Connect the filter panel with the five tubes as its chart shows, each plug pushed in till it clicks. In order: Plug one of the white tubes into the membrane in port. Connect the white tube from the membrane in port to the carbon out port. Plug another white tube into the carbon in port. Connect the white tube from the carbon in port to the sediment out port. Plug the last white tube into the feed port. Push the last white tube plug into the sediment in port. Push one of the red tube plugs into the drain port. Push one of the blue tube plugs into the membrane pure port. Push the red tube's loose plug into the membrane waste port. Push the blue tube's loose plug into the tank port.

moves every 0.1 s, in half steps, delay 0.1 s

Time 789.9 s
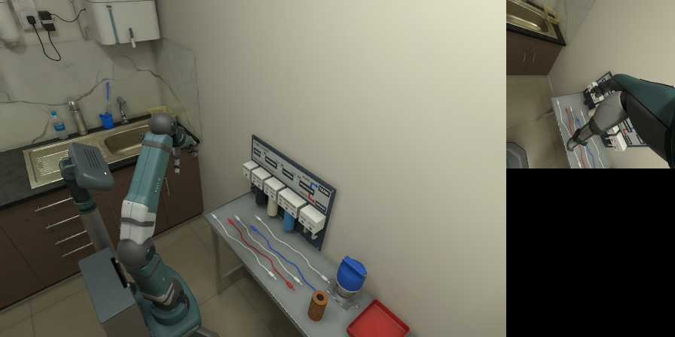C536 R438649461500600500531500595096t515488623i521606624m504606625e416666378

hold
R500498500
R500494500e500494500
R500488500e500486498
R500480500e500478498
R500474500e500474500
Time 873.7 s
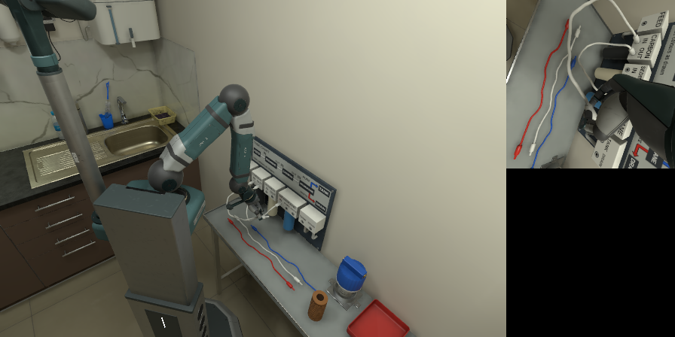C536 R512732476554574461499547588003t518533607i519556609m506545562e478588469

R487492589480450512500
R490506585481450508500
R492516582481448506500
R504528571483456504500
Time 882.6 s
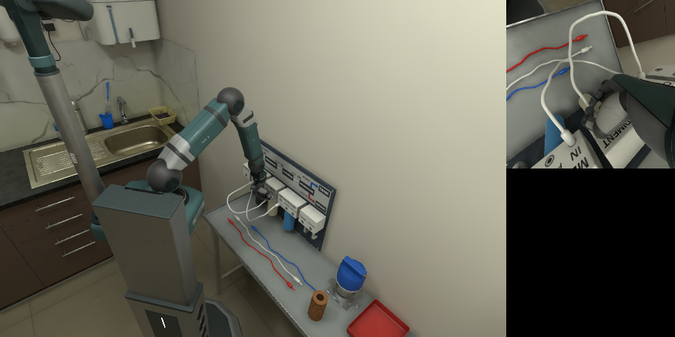C536 R522741508564573477450563559000t519539605i519553606m507545563e480602485

R511498507t502518489i504483489m500500502
R508498503t500505498i501497497m500499506
R502496502500500500500t499492502i499510501m500498508
R487480507500496500500t499489502i498513501m499499506
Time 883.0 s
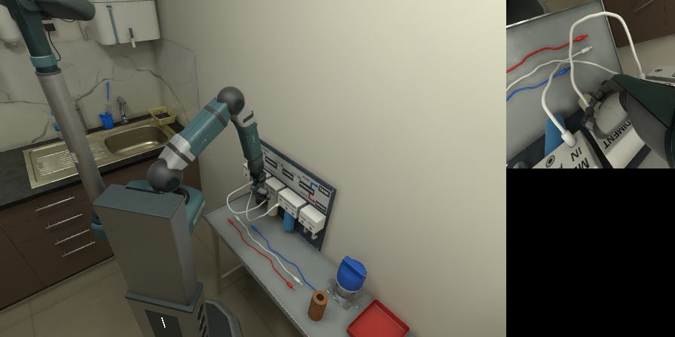C536 R521741508564573477450563560000t519539605i519555606m507544567e480601485

R466462514502494500500t498487502i497513501m499500506
R431456518506496497500t499493501i499506501
R407460523515500494500t500498500i500501500
R392476528525510495500
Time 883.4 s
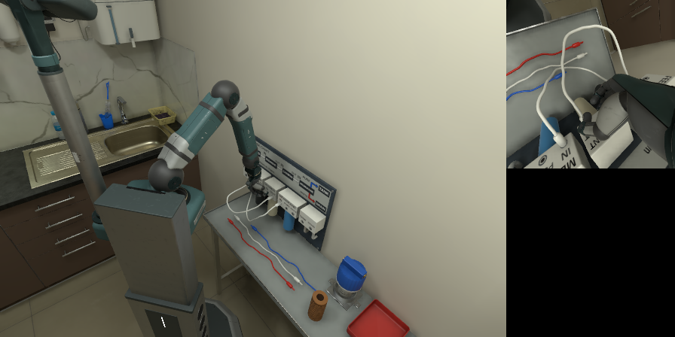C536 R511733511567572482450561561013t517527607i517567608m506543573e470592485

R384496531533516496500
R383520533540520499500i500499500
R386538531546522505500
R396560532547524512500
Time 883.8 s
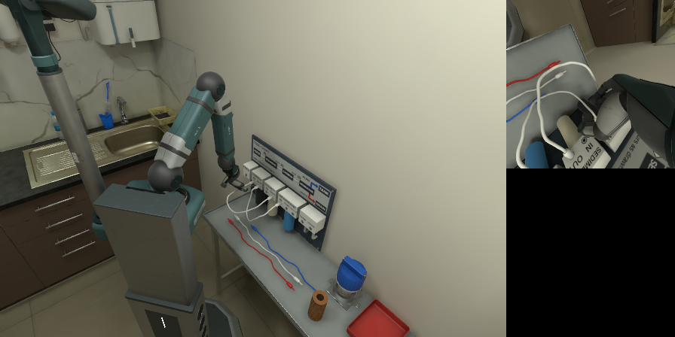C536 R487734517567574493460544581012t518528607i517566608m506543574e460594495

R408578531548526516500
R420592527546526522500
R435600521541528527500
R463608508527534531500
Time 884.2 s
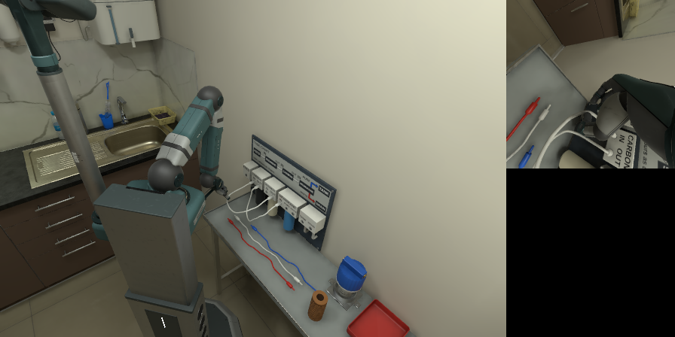C536 R467754524554584509477505597012t518528607i517566608m506543574e458621514

R495612495510538535500
R535598496494538530500
R564576504485534524500
R565546514488524515500
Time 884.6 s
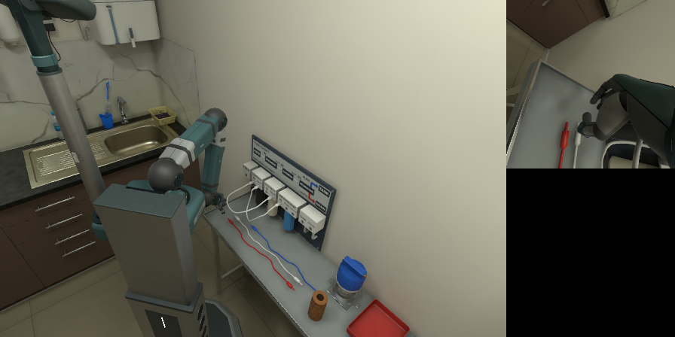C536 R470774523537593498502502600012t518528607i517566608m506543574e466638515

R548520520495512505500
R526506515498506502500
hold
R502498502500500500500
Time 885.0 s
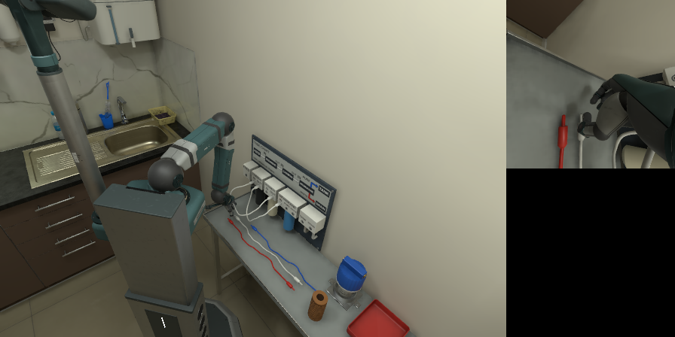C536 R479778526531594491511506599012t518528607i517566608m506543574e469638513

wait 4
R498500502
hold
hold
hold
R500502500505514509500
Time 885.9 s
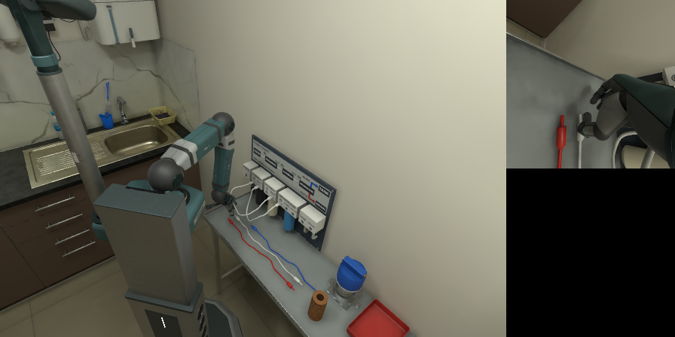C536 R479778526532594491511506599012t518528607i517566608m506543574e469638513

R502502498510530519500
R504502496513538524500
R506504497515540524500
R506504497515542524500
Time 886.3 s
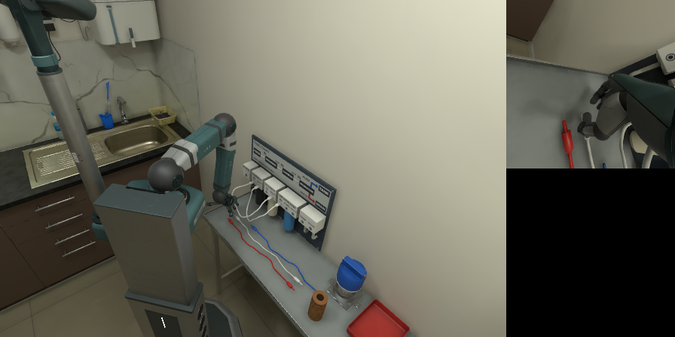C536 R479779526515599495536500593012t518528607i517566608m506543574e472639512

R504504496515542524500
R505506495515540524500
R505506495515540524500
R507506495515542524500
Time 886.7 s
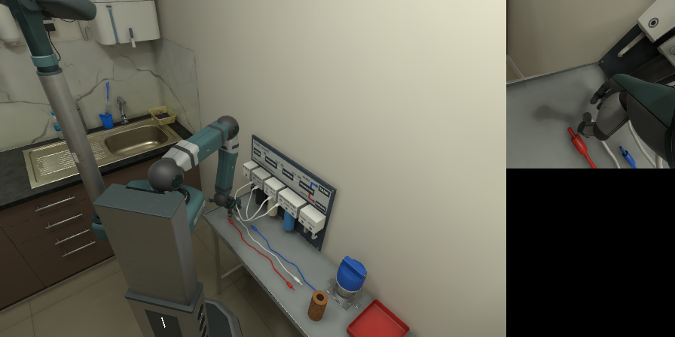C536 R479780525496600505564499577012t518528607i517566608m506543574e474641510

R507508495515542524500
R505508495516540522500
R505510495516538522500
R506520497514532518500
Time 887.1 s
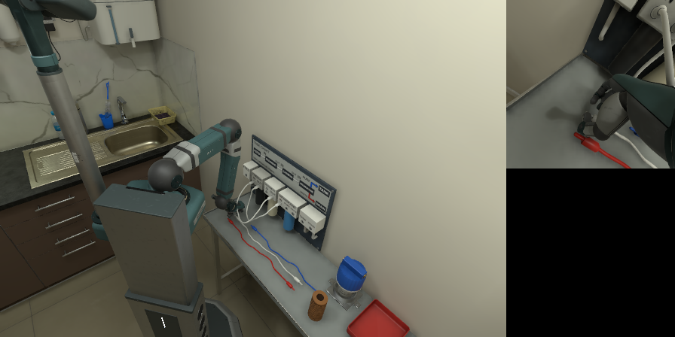C536 R480782525483596520584504554012t518528607i517566608m506543574e477644508

R512524501511524513500
R523512513505514507500
R530494516504508500500
R527478497511510495500
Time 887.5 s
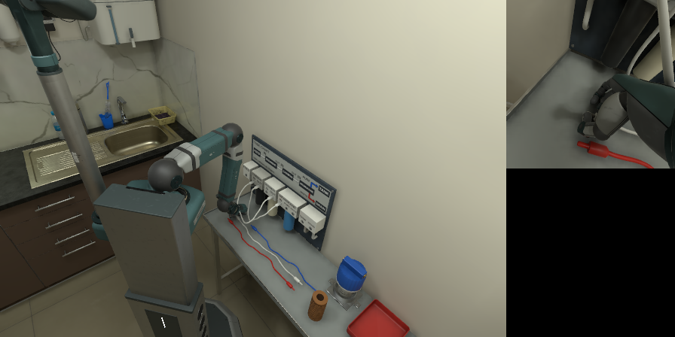C536 R485784527480594528590506543012t518528607i517566608m506543574e479647507

R515472474519514490500
R511476461524516487500
R511486461524516485500
R507494475517510490500
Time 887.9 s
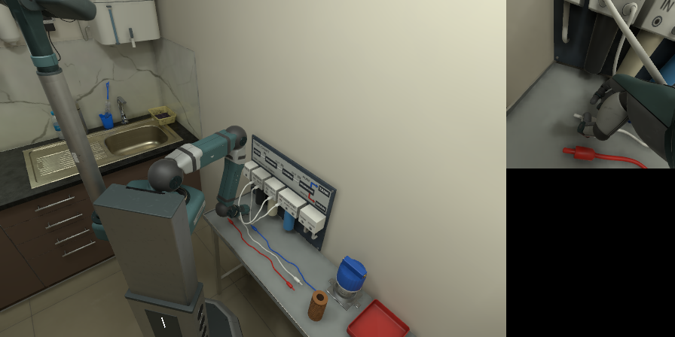C536 R488779521492589545594492532012t518528607i517566608m506543574e483651503

hold
hold
hold
hold
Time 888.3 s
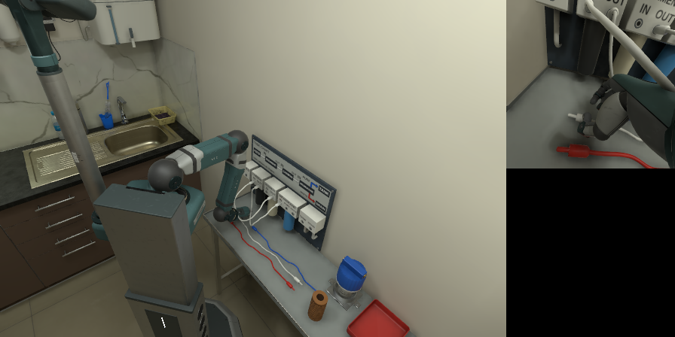C536 R489779519495588547595489530012t518528607i517566608m506543574e484653503

R496504500507508507500
R494510497512516514500
R494514497516518516500
R495518495516518514500
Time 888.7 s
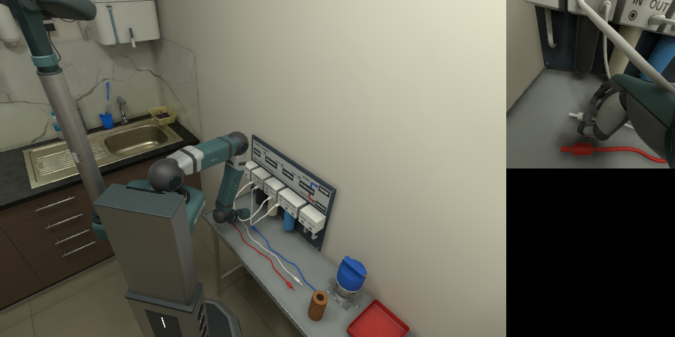C536 R488781519492583555598495521012t518528607i517566608m506543574e484657502

R498524498513514512500
R504528502507508507500
R517518510504506502500
R529506513t500505500i501495500
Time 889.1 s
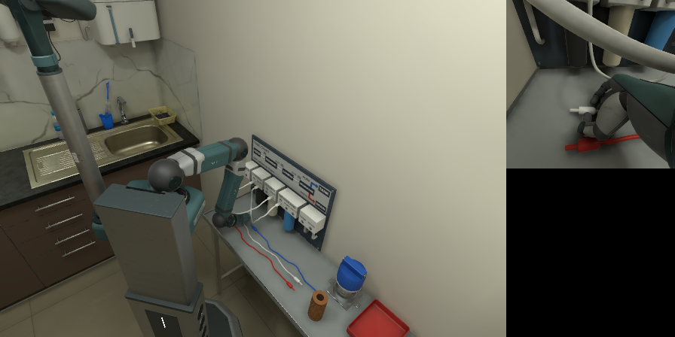C536 R489786520492579561599500513012t518528607i517566608m506543574e484662502

R532504516500504500500
R529504513i501495500
R515504508i500495500
R505504505i500495500
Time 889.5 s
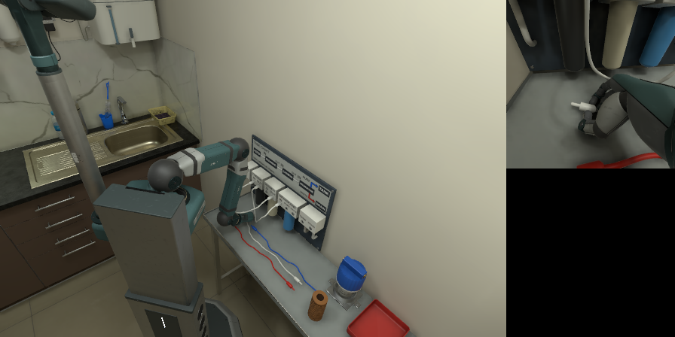C536 R494786523494579561599500511005t519532606i519560608m506543573e485661501

R502504502t499497500i500495500
Rt499500499i500498499
Rt500506497i501494497m500501499
Rt501511496i502491495m500500497
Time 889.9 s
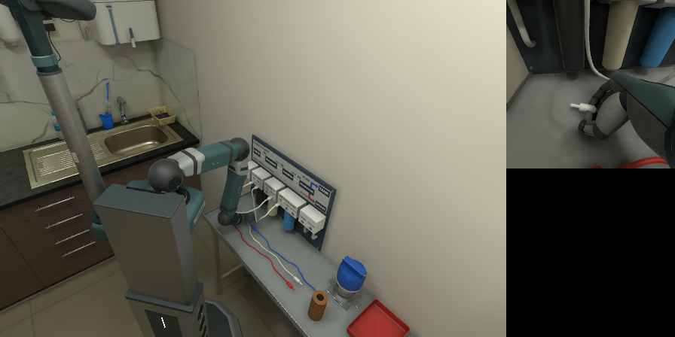C536 R495786523494579561599500511004t518531606i519557607m506543573e485661500

Rt501511495
Rt501511495i502490495m500500497
Rt500511495m500500497
Rm500500497
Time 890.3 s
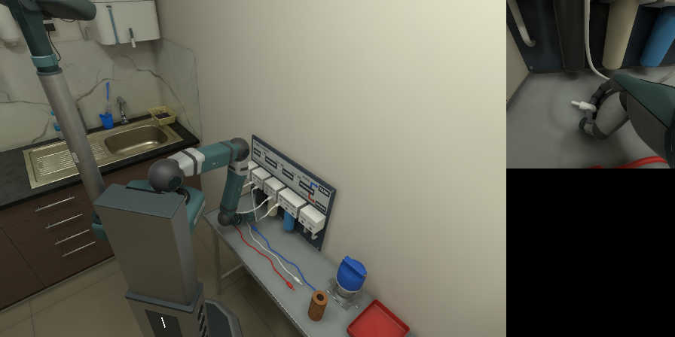C536 R495786523494579561599500511002t519534606i520557607m506543569e485661500

Rm500500497
hold
R498498500i501489495m500500497
R491484495
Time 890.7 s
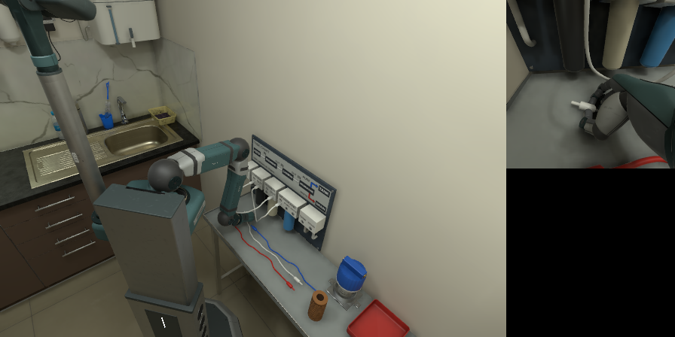C536 R494786523494579561599500511001t519534606i520557607m506543566e485661501

R481472488t500509496i500491496m500501498
R468472480500498500500t500506497i500493497m500501498
R456478479502498502500t500505498i500494498
R448484484504498504500t500507497i501493497m500501499
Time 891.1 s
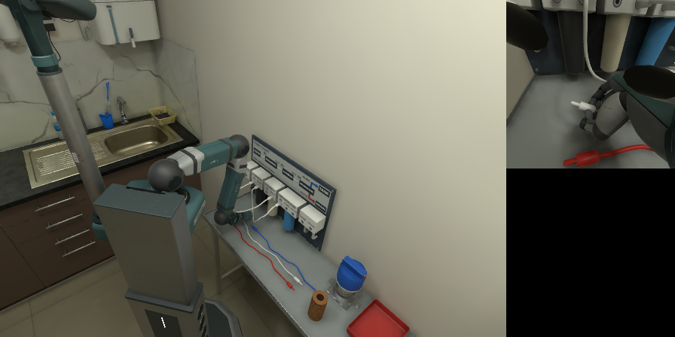C536 R488780519492579561599501512002t518533607i519557608m506544563e484657502

R445490491507498507500t500508496i500492496
R440494499509498509500t501509495i501491495
R435494504511496511500t501510494i502490494
R422492509514496516500t501511494i502489494
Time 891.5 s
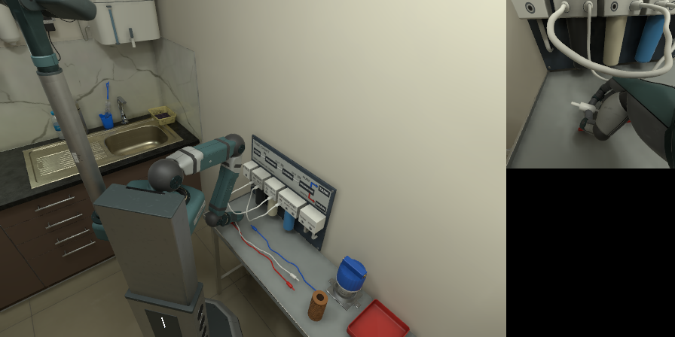C536 R475778518486574566599506514002t518533607i519557608m506545563e478660507

R412486514514496522500t500508496i501492496
R409472521508498533500t500506497i501494497
R416454526499502542500
R442436527487510545500i501493497
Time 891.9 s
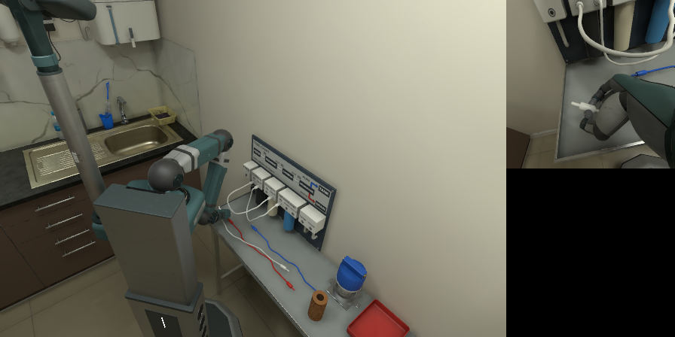C536 R456772522469565570595528516003t518533607i518557608m506545563e463654517

R469422527477518544500t501507496i502492496
R491418523469522539500t501509496i502491496
R506418521464526534500t501510495i502490494
R518418518462530532500t501511495i502489494
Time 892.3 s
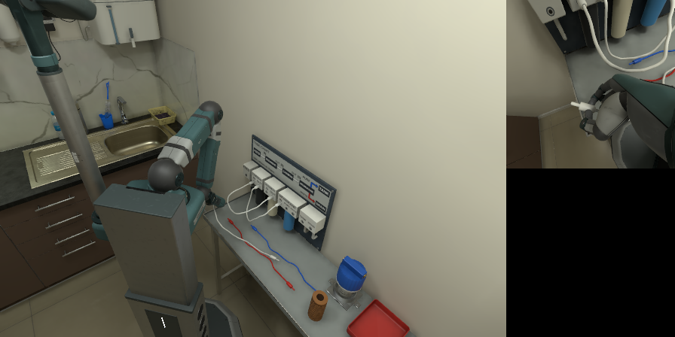C536 R452755527461568562582556491002t518533607i519557608m506545563e456619514

R531418512464532528500t501512494i502488493
R548422502469538525500
R563430491473544521500
R581444475482548516500i497490494
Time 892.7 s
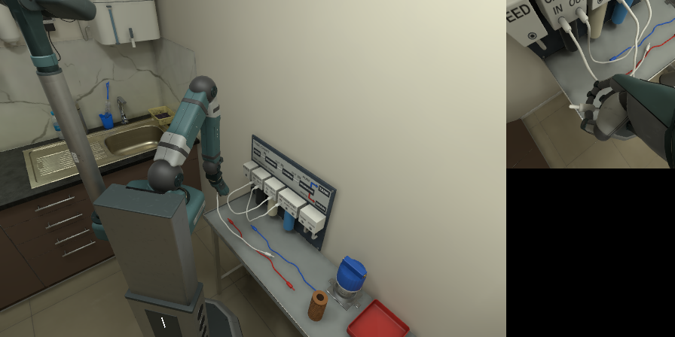C536 R461738527464574556563564456001t516534607i525555608m506545563e455594498

R597460463493550509500
R604478454504548500500
R605492446511544495500t504512494i496490494
R605502444513540491500
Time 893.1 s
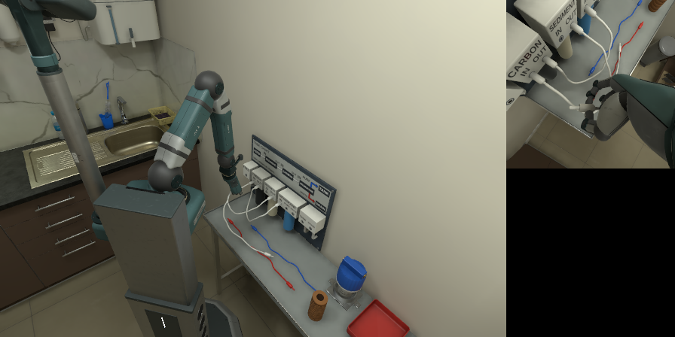C536 R483732519485573566542566437001t516534607i525555608m506545563e464589487

R603508448513538489500
R594514457511532489500
R580520471509524491500t504512493
R559528497507512493500
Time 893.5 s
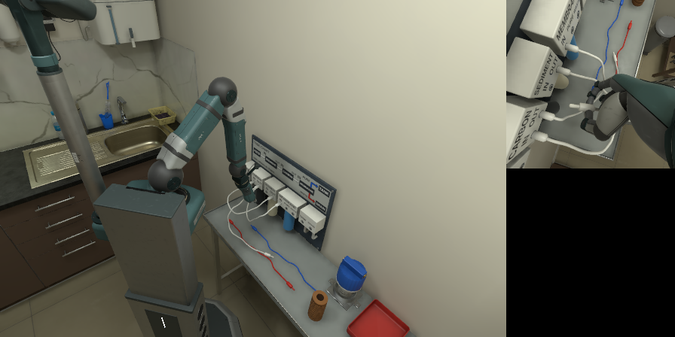C536 R503735511506567574531569434002t517534607i524556608m506545563e475594481

R540532517
R529528526t504511494i497490494
R523520525500498500500t501511494
R514510516t501512494i498489494
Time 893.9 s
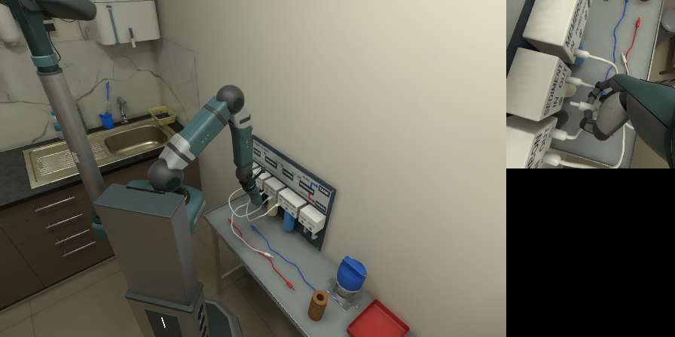C536 R510741516508566574532569435002t519534607i519556608m506545563e480600484

Rt500510495i501490495
Rt500512494i502489494
hold
Rt501512494i501488493
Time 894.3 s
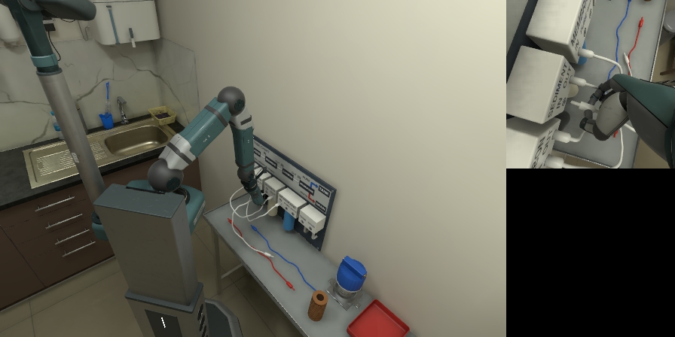C536 R510741516508566574531569435002t518534607i519556608m506545563e480601484

hold
hold
R501502508
R505506513
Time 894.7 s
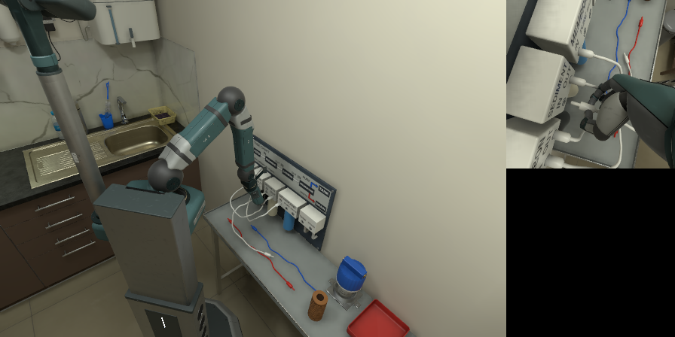C536 R510741516508566574531569435002t518534607i520556608m506545563e480601485

R508506515
R510504515
R512500514
R517496512
